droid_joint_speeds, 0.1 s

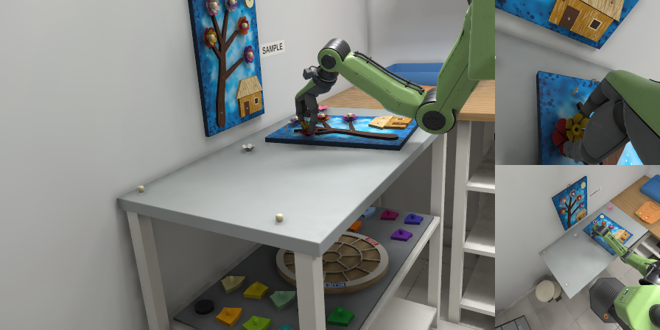R joints 19 19 107 -96 34, 546 -302 45, 1 4 -100, 82 -57 -2, 11, tips 15 29 125, 15 67 126, 7 43 73, -10 40 65. Torso joints 648. Base. Camera 89 909 379, 45 -83 -32, -89 -45 -10

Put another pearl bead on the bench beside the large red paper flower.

[0.00, 0.00, 0.00, 0.00, 0.00, 0.69, 0.000, -0.028, 0.004, 0.000, 0.022, 0.004, 0.000, 0.000, 0.000, 0.000, 0.000, 0.000, 0.000, 0.000, 0.000, 0.00]
